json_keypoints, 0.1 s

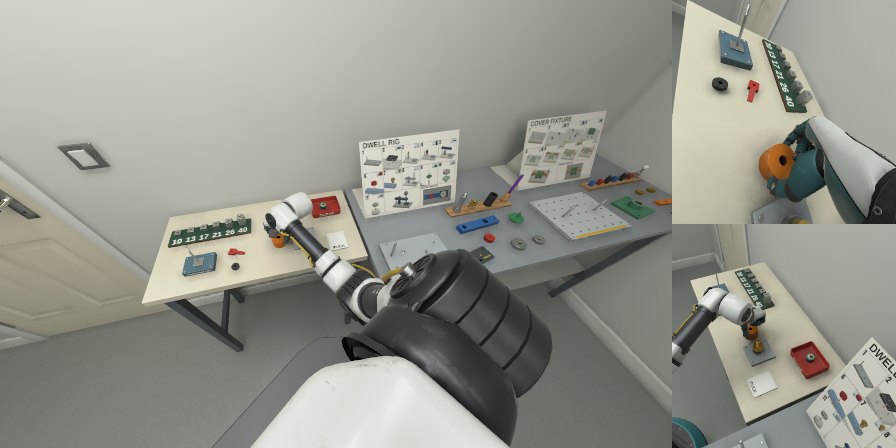R 545 -290 32, 0 0 -100, 97 26 0, 31, tips 15 14 124, 15 78 125, 7 43 73, -10 40 66, -22 39 59. Base. Head -47 49. Camera 45 -61 694, 44 -48 -76, -74 -68 0
{"arm": {"points": [545.5, -290.3, 151.8, 520.6, -296.6, 31.8, 570.1, -283.2, 31.8], "thumb": [15.2, 14.4, 124.4], "index": [15.1, 78.0, 125.2], "middle": [6.6, 43.3, 73.5], "ring": [-9.7, 40.3, 65.5], "little": [-21.6, 39.2, 59.4]}, "base": [0.0, 0.0, 0.000], "head": [-0.827, 0.853]}

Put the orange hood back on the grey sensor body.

{"arm": {"points": [545.5, -290.4, 151.9, 528.4, -294.6, 31.9, 562.4, -285.4, 31.9], "thumb": [17.0, 45.2, 117.4], "index": [18.2, 47.1, 117.3], "middle": [6.6, 43.2, 70.9], "ring": [-9.8, 40.3, 62.9], "little": [-20.5, 39.2, 56.8]}}
